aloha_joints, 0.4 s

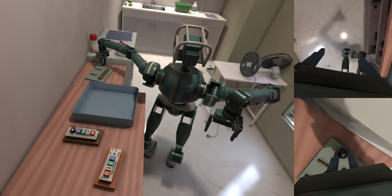R joints 86 133 -87 41 92 -92 23, -174 -768 836, 0 0 -100, -91 42 0, 26. L joints 146 48 -122 95 -55 99 -140, 418 270 1045, 0 0 -100, 0 -100 0, 110. Torso joints 242. Base. Camera 1054 89 1630, -75 -23 -62, -38 92 12
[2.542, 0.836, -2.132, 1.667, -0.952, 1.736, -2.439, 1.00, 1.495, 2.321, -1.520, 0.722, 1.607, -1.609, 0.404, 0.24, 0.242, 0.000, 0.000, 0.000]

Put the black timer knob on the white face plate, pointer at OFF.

[2.542, 0.836, -2.132, 1.666, -0.952, 1.735, -2.439, 1.00, 1.365, 2.373, -1.362, 0.907, 1.647, -1.714, 0.507, 0.15, 0.242, 0.000, 0.000, 0.000]
